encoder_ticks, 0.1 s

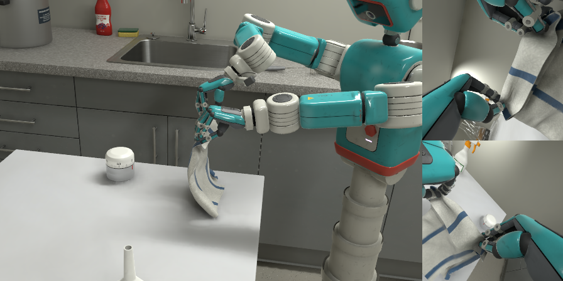R joints 115 33 -102 92 -120 82 -79, 464 -120 1082, 26 9 -96, 79 -59 15, 0, tips 11 21 83, 17 30 82, 3 32 84, -8 29 80, -17 30 72. L joints 104 13 -109 63 21 -10 75, 533 -48 1081, 61 -30 -73, -49 58 -65, 0, tips 9 -20 81, 12 -30 81, 5 -29 83, -9 -28 80, -17 -30 72. Torso joints 380. Camera 996 592 1452, -55 -71 -43, -80 60 4
3358,2423,888,3091,684,2977,1152,0,11,21,83,17,30,82,3,32,84,-8,29,80,-17,30,72,3236,2198,808,2768,2292,1932,2900,0,9,-20,81,12,-30,81,5,-29,83,-9,-28,80,-17,-30,72,380

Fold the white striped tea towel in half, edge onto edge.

3338,2419,877,3047,674,2953,1129,0,11,41,75,13,24,79,3,26,81,-8,28,80,-18,30,72,3156,2173,900,2712,2223,1921,2888,0,11,-33,77,13,-24,79,3,-24,80,-9,-29,80,-18,-30,72,380
